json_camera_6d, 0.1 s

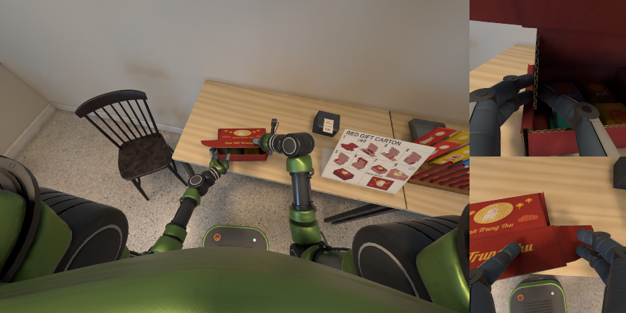R 145 -65 781, 12 -11 99, 99 5 -11, 73, tips 0 -45 146, 12 45 146, -12 45 147. L -58 -48 904, 12 -80 59, 99 11 -5, 1, tips 0 -7 141, 12 -24 146, -12 -25 146. Base. Camera 1694, 0 -45 -90
{"right": {"position": [0.145, -0.065, 0.781], "rotation": [0.041, -0.992, -0.117, 0.992, 0.055, -0.112], "gripper": 0.073, "thumb": [0.000, -0.045, 0.146], "index": [0.012, 0.045, 0.146], "middle": [-0.012, 0.045, 0.147]}, "left": {"position": [-0.058, -0.048, 0.904], "rotation": [0.022, -0.591, -0.806, 0.993, 0.109, -0.052], "gripper": 0.001, "thumb": [0.000, -0.007, 0.141], "index": [0.012, -0.024, 0.146], "middle": [-0.012, -0.025, 0.146]}, "base": [0.000, 0.000, 0.000]}

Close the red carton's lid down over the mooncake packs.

{"right": {"position": [0.145, -0.064, 0.781], "rotation": [0.043, -0.992, -0.117, 0.992, 0.056, -0.110], "gripper": 0.072, "thumb": [0.000, -0.045, 0.146], "index": [0.012, 0.044, 0.146], "middle": [-0.012, 0.043, 0.147]}, "left": {"position": [-0.058, -0.048, 0.905], "rotation": [0.023, -0.592, -0.806, 0.992, 0.110, -0.053], "gripper": 0.006, "thumb": [0.000, -0.004, 0.141], "index": [0.012, -0.028, 0.146], "middle": [-0.012, -0.029, 0.146]}, "base": [0.000, 0.000, 0.000]}
